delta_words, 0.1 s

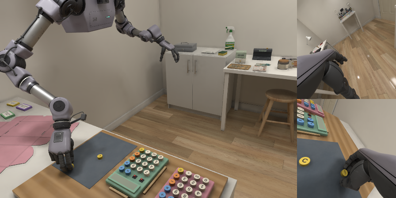R -348 549 640, 0 100 0, 10 0 -99, 28, tips 15 25 125, 22 68 125, 5 68 125, -11 40 66, -27 38 60. L 112 386 1453, 0 100 0, -92 0 40, 96, tips 15 12 123, 26 -105 124, 5 -106 125, -16 -106 122, -40 -102 103. Base. Camera 588, -3 42 91, 100 8 0

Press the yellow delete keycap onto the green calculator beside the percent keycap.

R down 1 close 1t500501499i499499500m500500500r500500499l500500500 L right 0 B500500500
